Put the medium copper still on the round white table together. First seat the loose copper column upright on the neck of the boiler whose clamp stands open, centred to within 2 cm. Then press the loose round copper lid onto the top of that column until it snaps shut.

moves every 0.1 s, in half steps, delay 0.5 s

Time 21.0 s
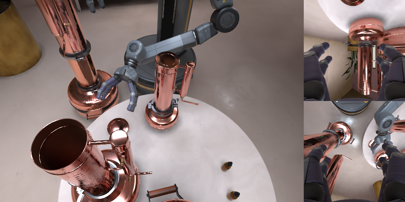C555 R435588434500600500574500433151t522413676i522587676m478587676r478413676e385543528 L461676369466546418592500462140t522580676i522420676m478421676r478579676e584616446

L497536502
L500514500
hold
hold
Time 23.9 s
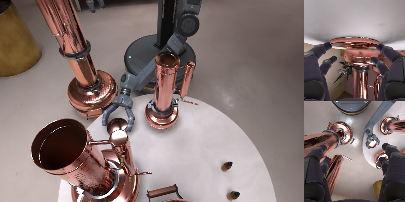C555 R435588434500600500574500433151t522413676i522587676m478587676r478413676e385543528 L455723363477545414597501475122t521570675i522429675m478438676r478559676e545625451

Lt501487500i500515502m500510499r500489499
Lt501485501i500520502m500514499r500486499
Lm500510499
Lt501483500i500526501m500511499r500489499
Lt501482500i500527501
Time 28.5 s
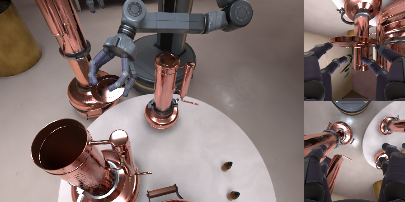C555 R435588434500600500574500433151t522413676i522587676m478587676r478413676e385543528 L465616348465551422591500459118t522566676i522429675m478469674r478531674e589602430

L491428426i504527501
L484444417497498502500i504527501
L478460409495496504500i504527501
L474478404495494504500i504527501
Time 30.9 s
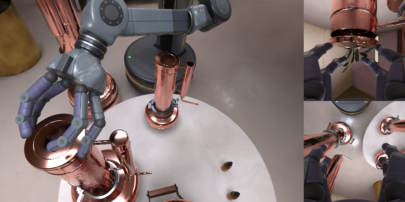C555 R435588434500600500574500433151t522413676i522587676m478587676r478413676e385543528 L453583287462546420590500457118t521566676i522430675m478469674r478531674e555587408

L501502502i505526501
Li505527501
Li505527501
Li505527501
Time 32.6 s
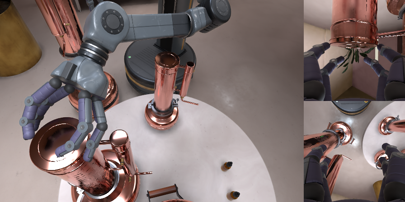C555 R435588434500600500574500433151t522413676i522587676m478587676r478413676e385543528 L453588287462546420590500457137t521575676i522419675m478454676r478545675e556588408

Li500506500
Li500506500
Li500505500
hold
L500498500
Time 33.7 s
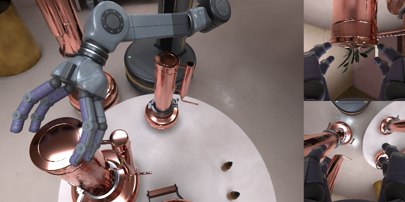C555 R435588434500600500574500433151t522413676i522587676m478587676r478413676e385543528 L453587287462546420590500457127t522573676i522427676m478428676r478573676e556588408

L498498497511500494500t500492500i500512500m500511500r500488500
L499496496511500494500t500495500i500512500m500512500r500487500
L499496498509500495500t500496500i500512500m500512500r500488500
L499496498510500497500t500494500i500510500m500511500r500495500
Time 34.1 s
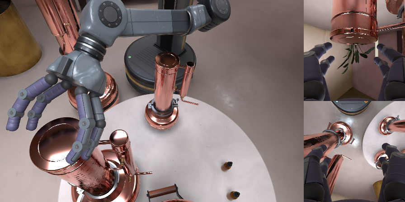C555 R435588434500600500574500433151t522413676i522587676m478587676r478413676e385543528 L453584287463548421590500457122t522571676i522429676m478430676r478570676e554587407

L498498497510500497500t500492500i500505500m500505500r500495500
L499496496509500495500t500491500i500503500m500503500
Lt500499501i500506500m500506500r500493500
Lt500488499i500523496m500523496r500477496
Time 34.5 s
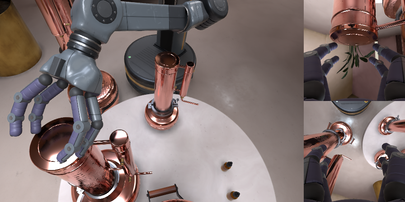C555 R435588434500600500574500433151t522413676i522587676m478587676r478413676e385543528 L453584286465555425590500457095t522559676i522445676m478445676r478554676e551583406

Lt500496500i500505500m500505500r500495500
Li500494501m500493501r500506501
hold
hold
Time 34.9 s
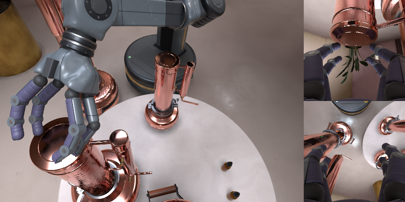C555 R435588434500600500574500433151t522413676i522587676m478587676r478413676e385543528 L452583286466561429590500457079t522550676i522452676m478453676r478547676e547580404

L500506500i500497500r500503500
L500510500
L500508500
hold
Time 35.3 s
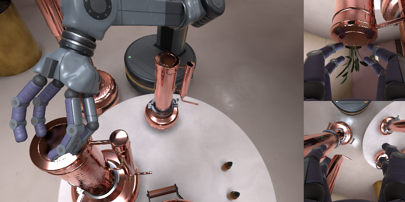C555 R435588434500600500574500433151t522413676i522587676m478587676r478413676e385543528 L452584286466562429590500457068t522546676i522458676m478458676r478542676e547580404

hold
L500506500
L500512500t500501500
L500518500
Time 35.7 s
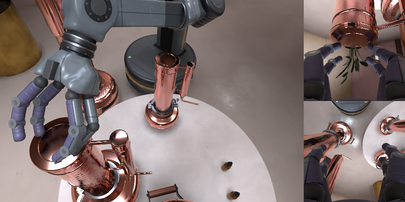C555 R435588434500600500574500433151t522413676i522587676m478587676r478413676e385543528 L452585286466561429590501457073t522546676i522454676m478454676r478546676e547580404

L499524498i500498500
L499528498
L499534496t501501500
L499538496
L499544496
L499548496i500497501
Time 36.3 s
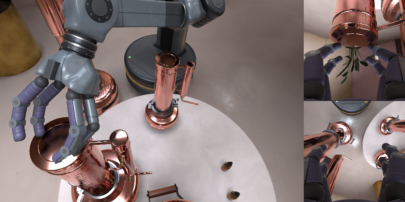C555 R435588434500600500574500433151t522413676i522587676m478587676r478413676e385543528 L452585286466561429590501457073t522546676i522454676m478454676r478546676e547581404

L498552494t502501501
L498556494
L498558494
hold
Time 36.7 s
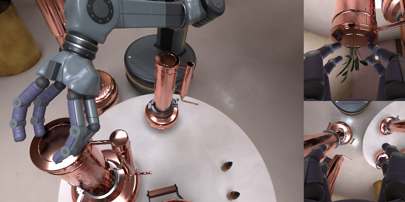C555 R435588435500600500574500433151t522413676i522587676m478587676r478413676e385543528 L452585286465560428591501457073t521546675i522454675m478454676r478546676e547581405

Lt503501501
hold
Li500496502
hold
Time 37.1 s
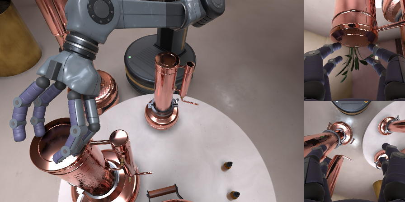C555 R435588435500600499574500433151t522413676i522587676m478587676r478413676e385543528 L452585286465559427591501458073t521546676i522454675m478454676r478546676e547582405

L497556492
L497550492t503501501
L497538492
L497520492
L498498497t503510500i500486501m500492499r500508500
L501472504t502522500i500475500m500483500r500517500
L509450515t501525499i500481499m500483500r500517500
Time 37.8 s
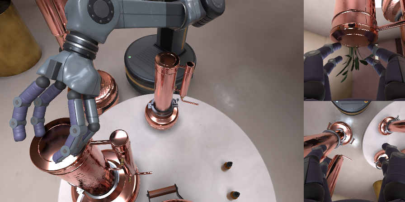C555 R435588435500600499574500433151t522413676i522587676m478587676r478413676e385543528 L452585286465559427590501457073t522546676i522454676m478454676r478546676e547581405

L516440531t498511499i500493499
L518448539t498499499i500502499
L521458540t498495500
L517468535
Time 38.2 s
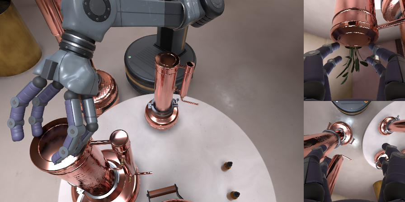C555 R435588434500600500574500433151t522413676i522587676m478587676r478413676e385544528 L452584286466562429590500457087t524552677i522446677m478450676r478550676e546580404

L514472527
L507480519
hold
hold
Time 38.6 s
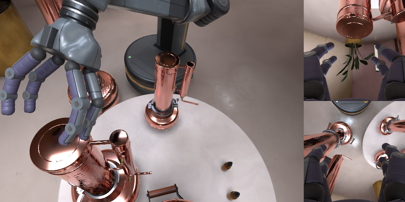C555 R435588434500600500574500433151t522413676i522587676m478587676r478413676e385543528 L455572292466561429590500457113t523566676i522435676m478436676r478564676e550579403

L502502499
hold
hold
hold
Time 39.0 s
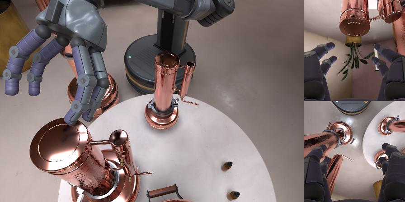C555 R435588434500600500574500433151t522413676i522587676m478587676r478413676e385543528 L458567298466561429590500457110t522565676i522435676m478435676r478565676e554579404

hold
hold
hold
hold
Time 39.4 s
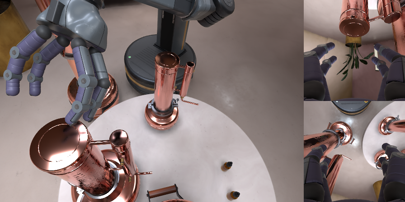C555 R435588434500600500574500433151t522413676i522587676m478587676r478413676e385543528 L458567298466562429590500457110t522565676i522435676m478435676r478565676e554579404

hold
hold
hold
hold
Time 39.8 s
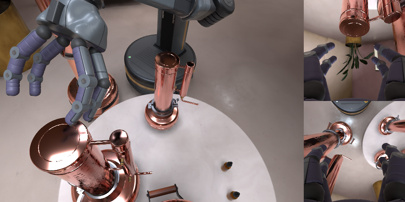C555 R435588434500600500574500433151t522413676i522587676m478587676r478413676e385543528 L458567298466562429590500457110t522565676i522435676m478435676r478565676e554579404

hold
hold
hold
hold
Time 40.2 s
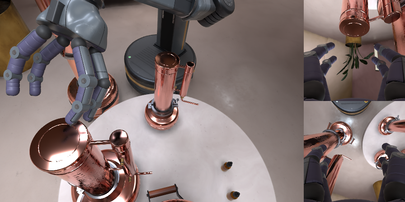C555 R435588434500600500574500433151t522413676i522587676m478587676r478413676e385543528 L458567298466562429590500457110t522565676i522435676m478435676r478565676e554579404

done
